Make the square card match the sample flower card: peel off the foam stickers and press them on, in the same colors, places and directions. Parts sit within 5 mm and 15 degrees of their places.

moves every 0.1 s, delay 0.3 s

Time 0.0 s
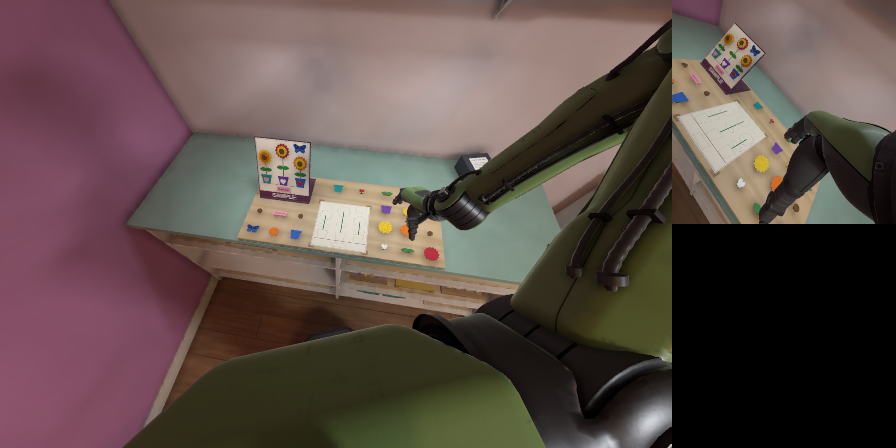C558 R548632337500600500480500598096t515488623i521606624m504606625r487607622e591520313 E489559

hold
Rm500498500
Ri498500500m500481499r500489501
Ri496500500m500456485r500458494
Ri495500500m502445462r502437467
Rm502460456r503450448
Ri498500500r502479458
Rr501496480
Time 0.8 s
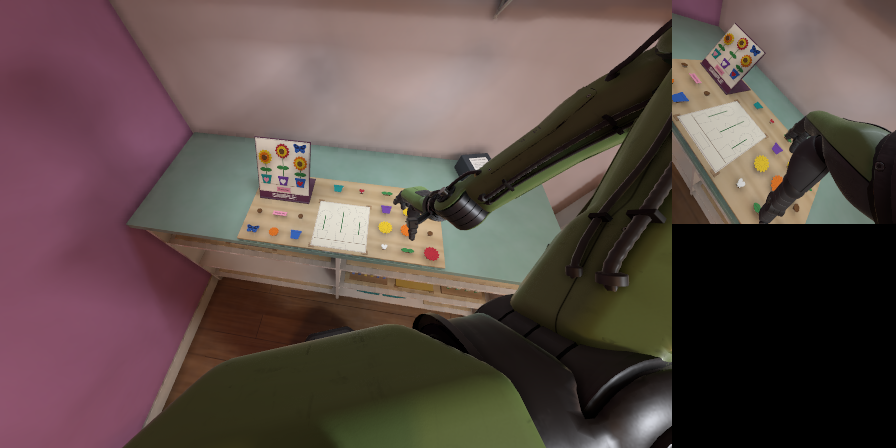C558 R548632337500600500480500598086t515488623i518605624m504572617r487576620e591520313 E489559

Rm500499494r500499493
Rm500500495r500500495
Rr500501496 E490500
E465498
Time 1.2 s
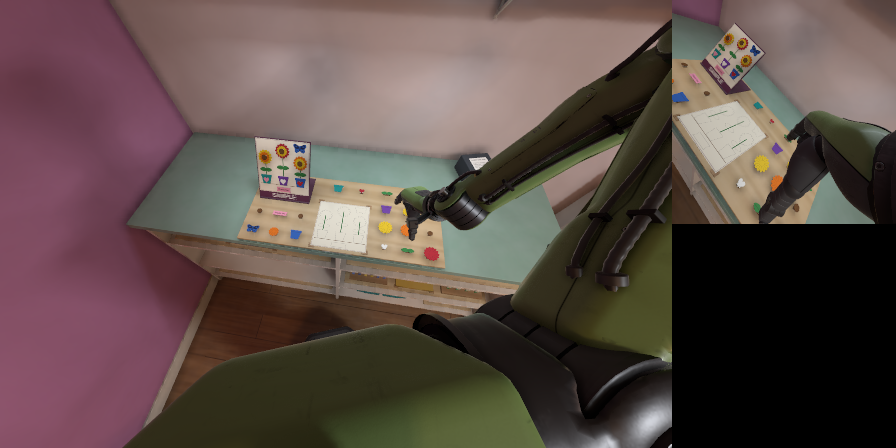C558 R548632337500600500480500598072t515488623i515605624m506543579r490540571e591520313 E489559

E432497
E404495
E392495
E400495
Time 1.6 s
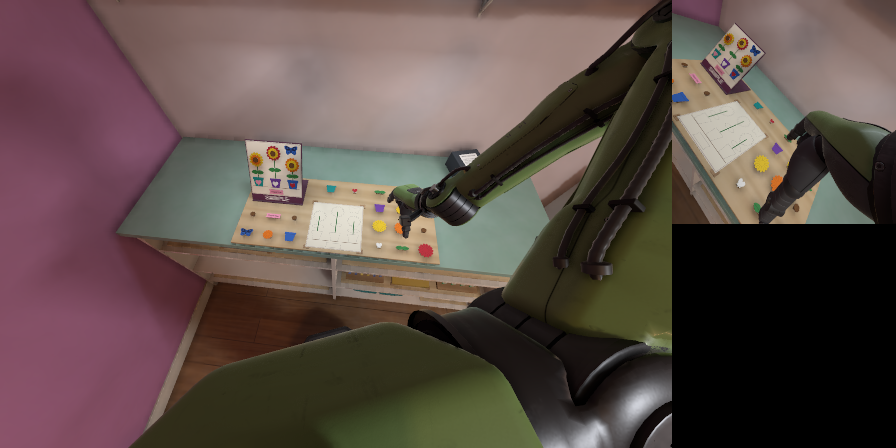C558 R540632340500600500473500596072t515488623i515605624m506544574r490540566e585521319 E484559

E426497
hold
hold
hold
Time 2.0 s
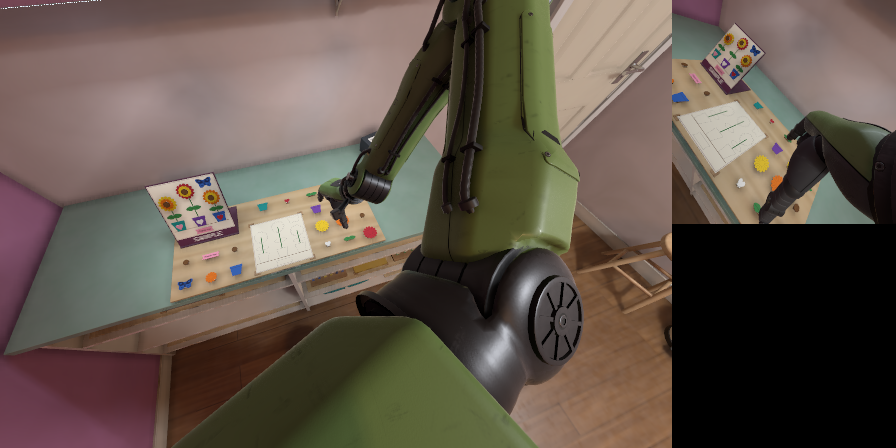C557 R493632347500600500435500576072t515488623i515605624m506544574r490540566e543521347 E459558

hold
hold
hold
hold
B500500502
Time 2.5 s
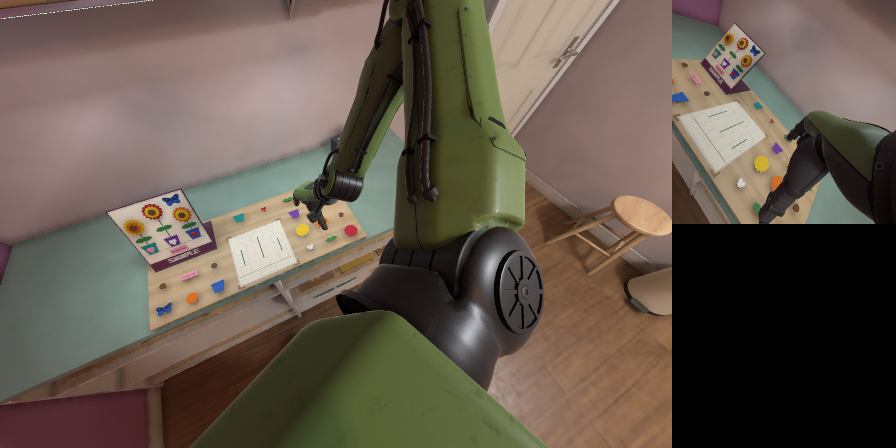C557 R482632345500600500428500569072t515488623i515605624m506544574r490540566e531521350 E454557

B500500508
B500500516
B500500525
B500500533
R498500500 B500500541
B500500549
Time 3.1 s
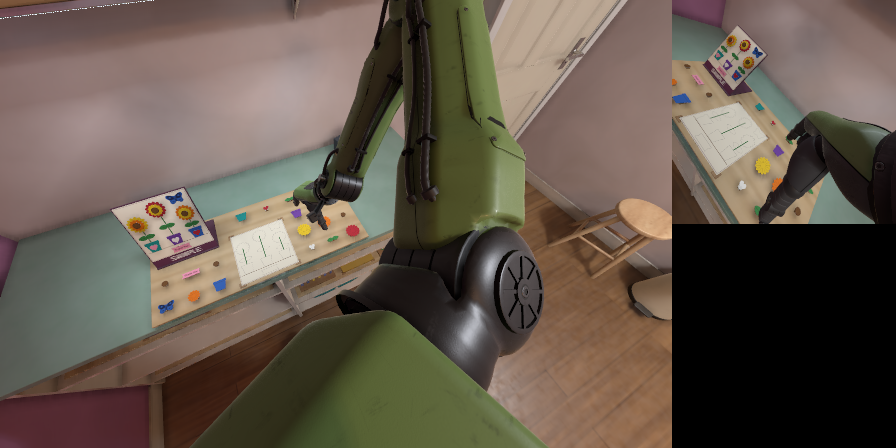C557 R482632345500600500428500569072t515488623i515605624m506544574r490540566e531521350 E454557

B500500555
B500500561
B500500567
B500500572
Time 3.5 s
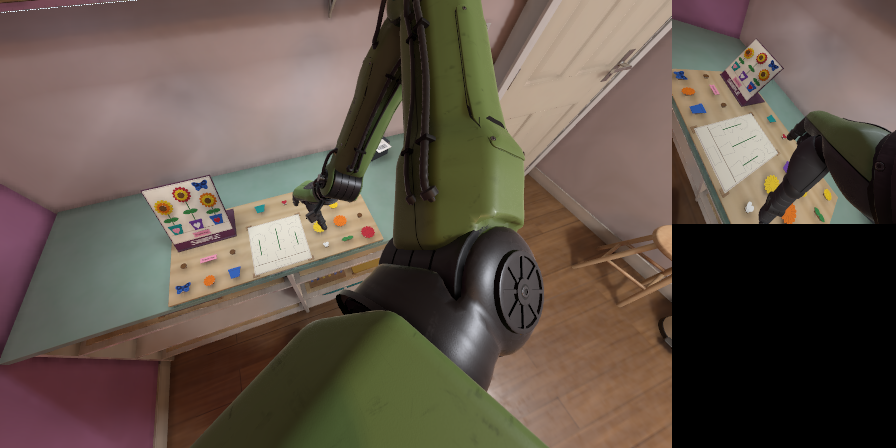C557 R482632346500600500428500569072t515488623i515605624m506544574r490540566e531521350 E454557

R499499499 B500500576
B500500578
B500500581
B500500582
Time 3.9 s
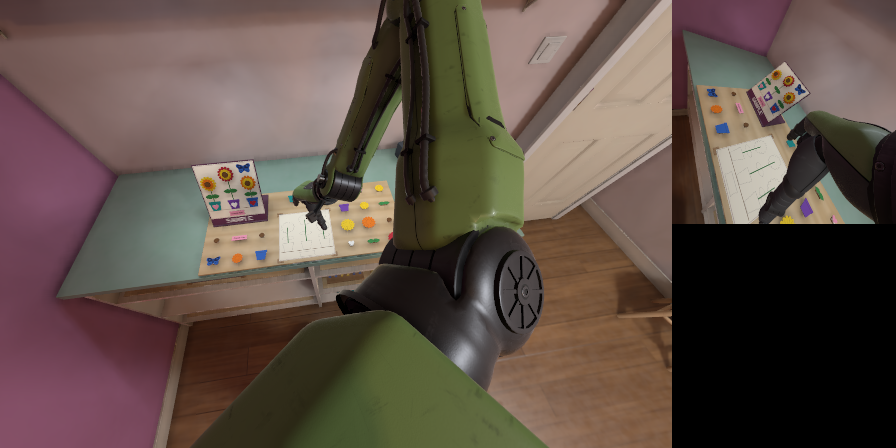C557 R482632346500600500428500569072t515488623i515605624m506544574r490540566e530521350 E454557

B500500583
B500500583
B500500581
B500500579
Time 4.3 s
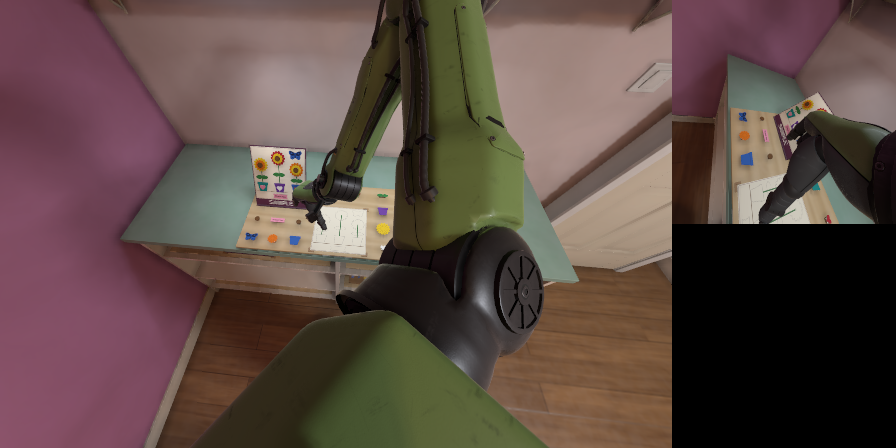C557 R482632345500600500428500569072t515488623i515606624m506544574r490540566e530520350 E454557

B500500576
B500500573
B500500567
B500500562
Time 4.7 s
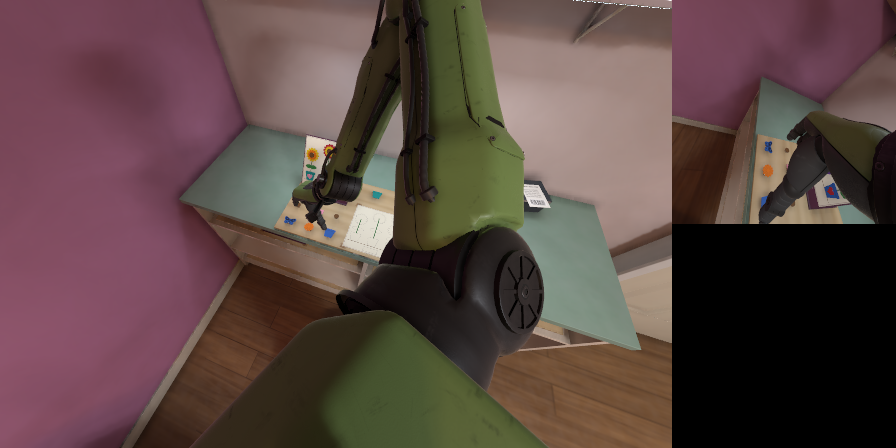C557 R482632345500600500428500569072t515488623i515606624m506544574r490540566e530520350 E454557

B500500556
R501500500 B500500549
B500500541
B500500533
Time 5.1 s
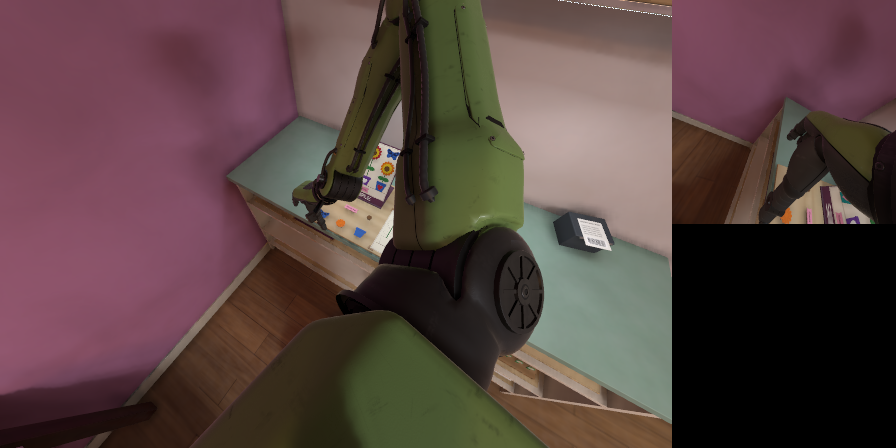C557 R482632345500600500428500569072t515488623i515606624m506544574r490540566e530520350 E454557

B500500526
B500500518
R501500500 B500500509
B505500502
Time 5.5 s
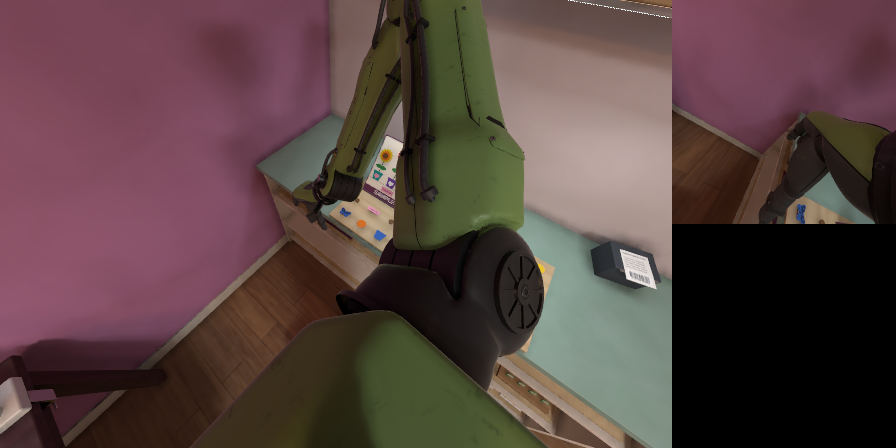C557 R482632345500600500428500569072t515488623i515606624m506544574r490540566e531521350 E454557

B518500499
B533500499
B545500499
B551500499
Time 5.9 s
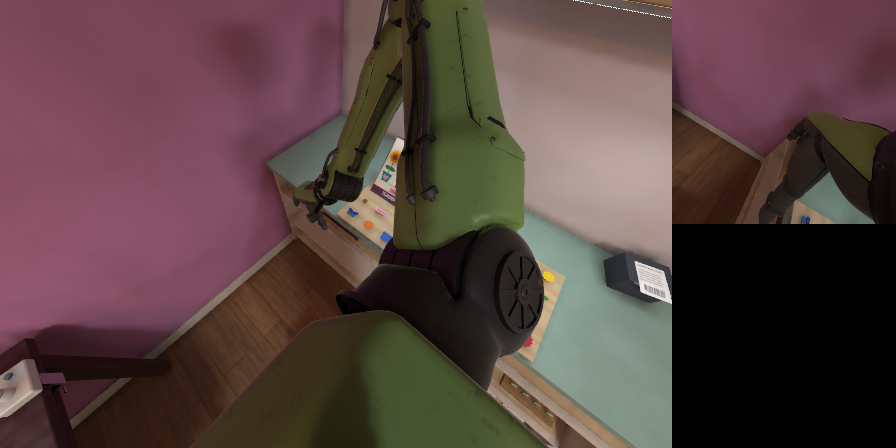C557 R482632346500600500428500569072t515488623i515605624m506544574r490540566e531521351 E454557

B550500500
B541500500
B527500500
B512500499
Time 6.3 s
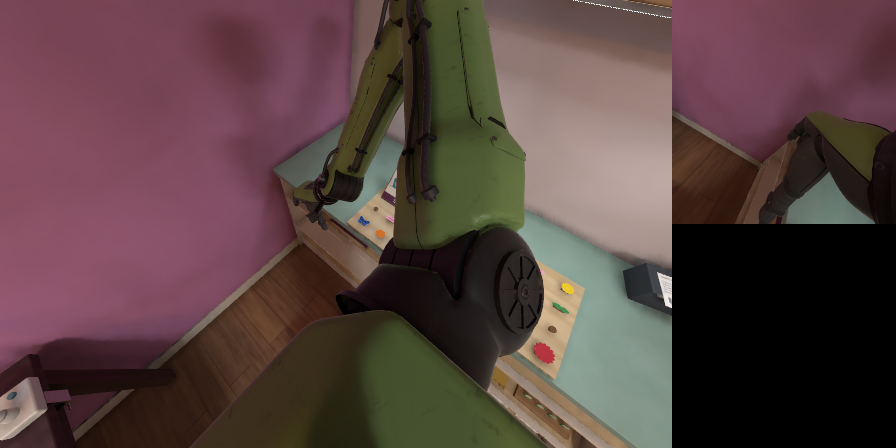C557 R482632345500600500428500569072t515488623i515605624m506544574r490540566e532521350 E454557

B502500493
B499500483
B499500472
R501500501 B499500461
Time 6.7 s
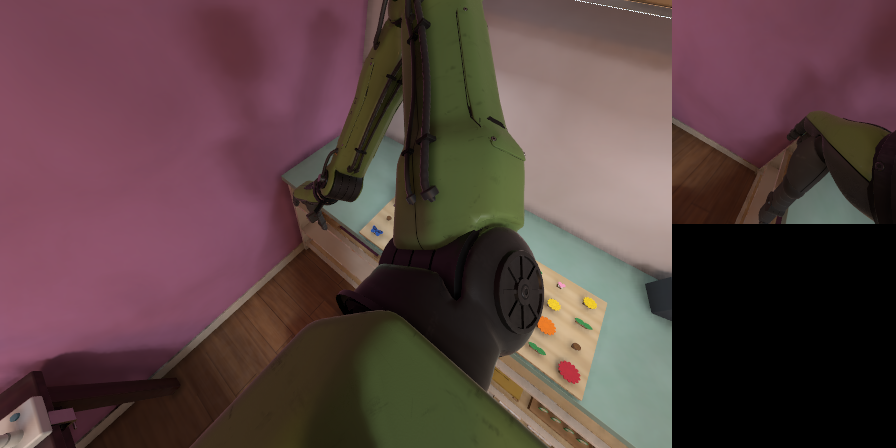C557 R483632345500600500428500569072t515488623i515606624m506544574r490540566e532521349 E454557

B500500452
B500500443
B500500435
R501500499 B500500429
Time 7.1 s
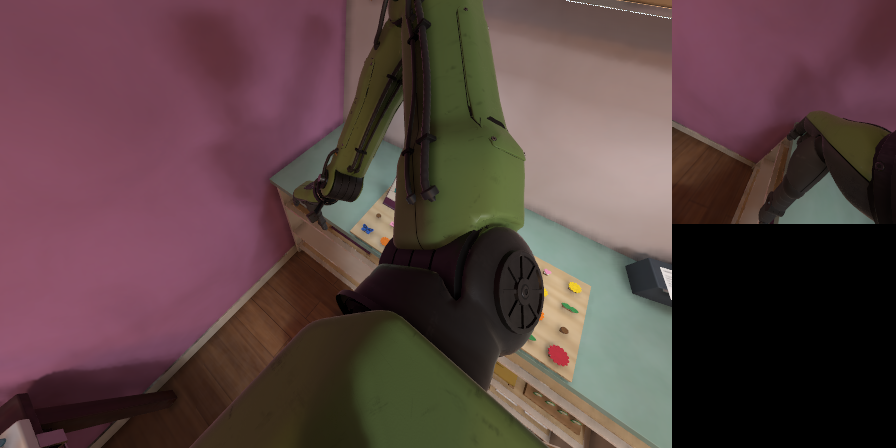C557 R482632346500600500428500569072t515488623i515606624m506544574r490540566e532521350 E454557

B500500425
B500500422
B500500421
B500500421
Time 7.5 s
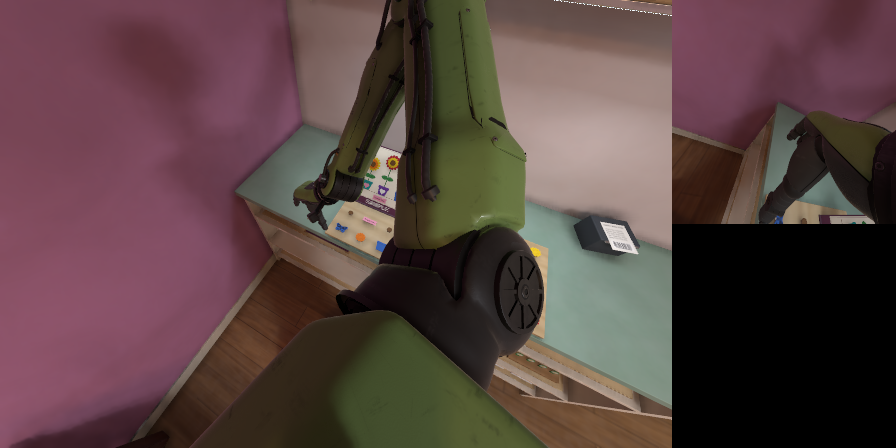C557 R483632346500600500428500569072t515488623i515606624m506544574r490540566e532521350 E454557

B500500423
B500500426
B500500431
B500500438
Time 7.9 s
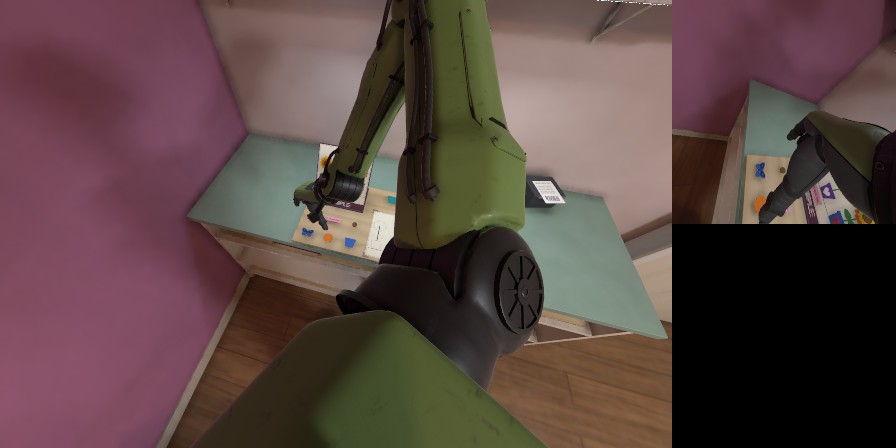C557 R483632345500600500428500569072t515488623i515606624m506544574r490540566e532521350 E454557

B500500446
B500500454
B500500464
R499500500 B500500475
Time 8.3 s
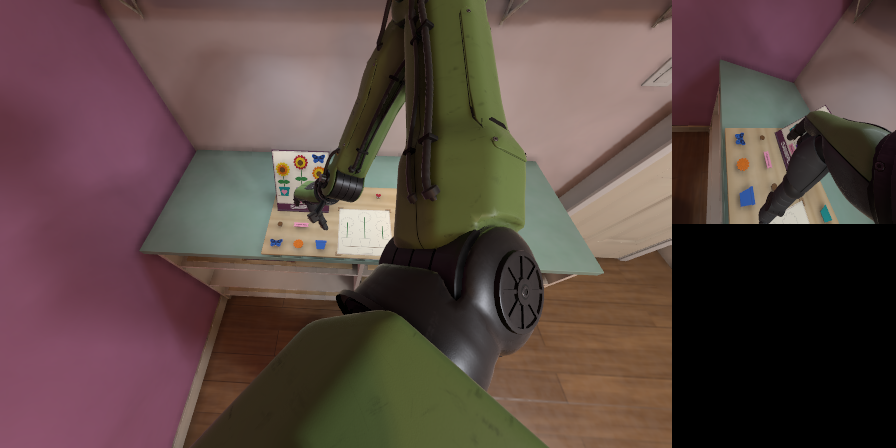C557 R483632345500600500428500569072t515488623i515606624m506544574r490540566e532521350 E454557

R498500500 B500500487
hold
R498500499
hold
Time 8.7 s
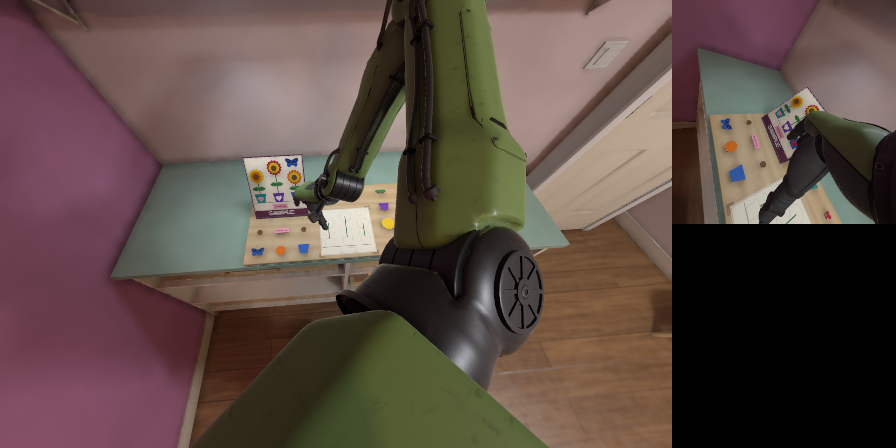C557 R482632346500600500428500569072t515488623i515606624m506544574r490540566e532521350 E454557

hold
hold
R504503504499501501500t500507502i500493502
R509507509499503502500t500512501i500489501
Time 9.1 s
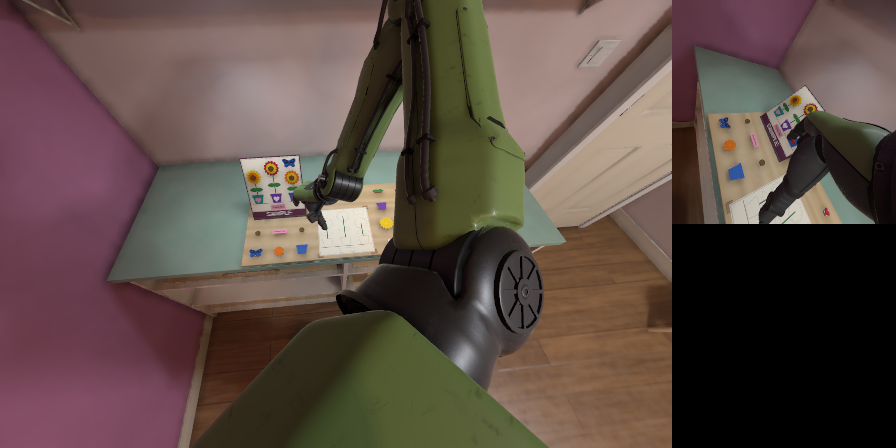C557 R482632345500600500428500569072t515488623i515606624m506544574r490540566e531521350 E454557

R515510516499505503500t500511501i500488501
R520513520499506504500t500511500i500488500
R525516525499507505500t500510500i500488500
R529519528500508506500t500511500i500488500
